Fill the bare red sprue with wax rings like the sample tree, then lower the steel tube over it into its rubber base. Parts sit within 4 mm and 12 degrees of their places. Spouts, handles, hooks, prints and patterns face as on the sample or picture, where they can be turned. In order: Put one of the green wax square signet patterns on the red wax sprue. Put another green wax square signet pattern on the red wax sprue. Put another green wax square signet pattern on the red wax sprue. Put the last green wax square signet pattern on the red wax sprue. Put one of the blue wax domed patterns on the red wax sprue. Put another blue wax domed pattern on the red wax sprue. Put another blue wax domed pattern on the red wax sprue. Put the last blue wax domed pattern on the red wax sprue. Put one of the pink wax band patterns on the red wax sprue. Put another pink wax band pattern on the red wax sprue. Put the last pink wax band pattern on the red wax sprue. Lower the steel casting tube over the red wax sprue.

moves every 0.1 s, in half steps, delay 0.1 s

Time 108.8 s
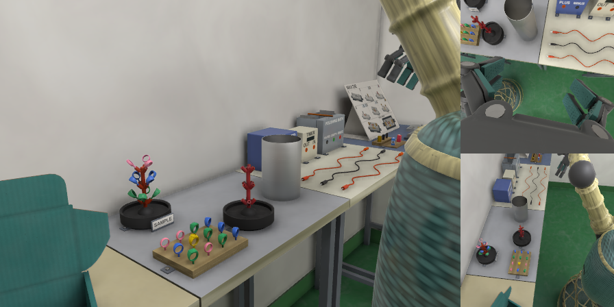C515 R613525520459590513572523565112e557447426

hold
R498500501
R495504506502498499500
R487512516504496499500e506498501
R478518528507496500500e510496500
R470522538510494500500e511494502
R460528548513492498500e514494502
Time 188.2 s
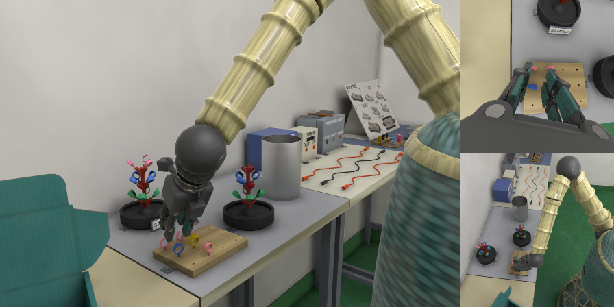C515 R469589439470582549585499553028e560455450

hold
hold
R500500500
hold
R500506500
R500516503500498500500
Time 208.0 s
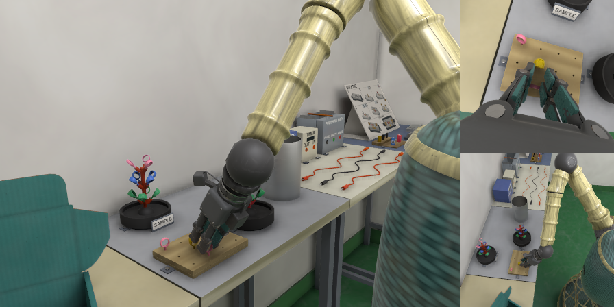C515 R484596440460582540570500571022e572460467

hold
R500486500
R501468502
R509444509
R519428521
R532420539
R540420553499502498500
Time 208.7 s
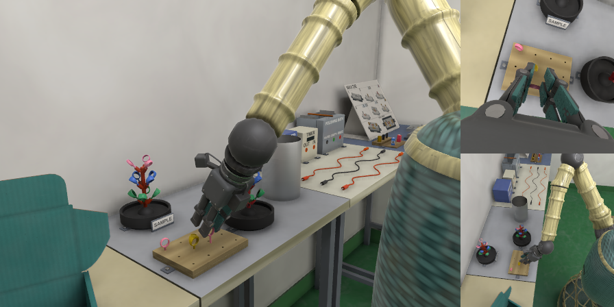C515 R486585442460582540570500571022e584455466

R542428566494512495500
R539436573488526489500
R538444578480538482500
R538452581473546480500
R534460583467550481500
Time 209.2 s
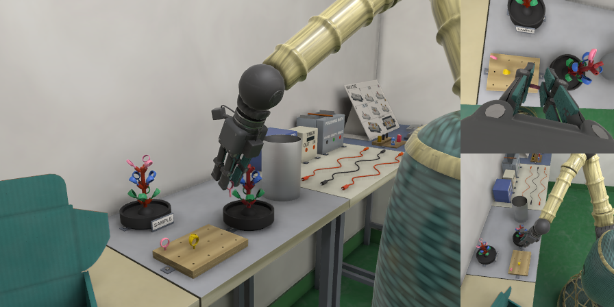C515 R497566460473589537581500558022e612456472

R534464586466552483500
R536470589465550485500
R535476591466550490500
R532484595465550493500
R528494595465550495500
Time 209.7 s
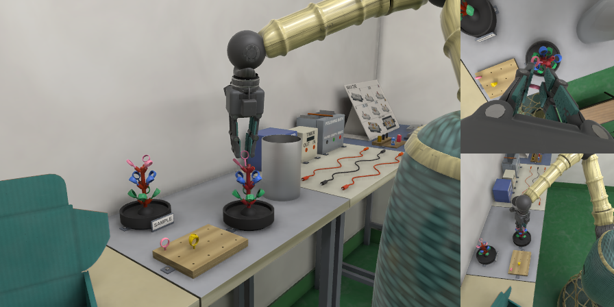C515 R507556483498599512599500516022e624465483

R524508593470542499500
R519520587478532501500
R510530556488520501500
R502534523496510501500
R497522502
